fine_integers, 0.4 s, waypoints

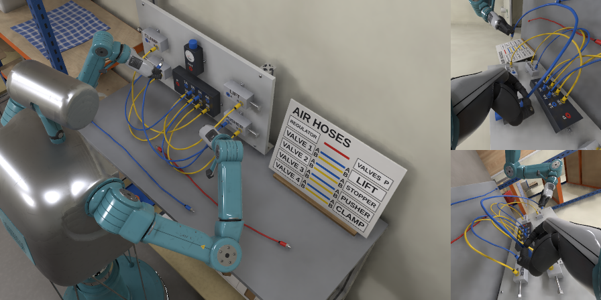R 484 -158 232, 44 23 -87, 8 95 29, 0, tips 18 37 106, 19 54 108, 7 45 62. L 538 184 293, 70 12 -70, -12 99 5, 0, tips 17 -37 107, 19 -54 109, 6 -45 63. Base. Camera -167 -850 1337, 46 45 -77, 70 -71 0
48447,-15792,23218,1991,26655,3769,0,1766,3658,10636,1881,5374,10815,657,4460,6248,53764,18399,29337,-1135,23507,1210,0,1722,-3724,10650,1876,-5360,10858,622,-4505,6265,0,0,0

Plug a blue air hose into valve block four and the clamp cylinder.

48285,-15792,23276,1976,26652,3776,0,1862,4176,10417,1983,4863,10507,658,4465,6244,53623,18399,29337,-1130,23497,1204,0,1826,-4329,10345,1969,-4839,10533,621,-4510,6262,3543,618,1
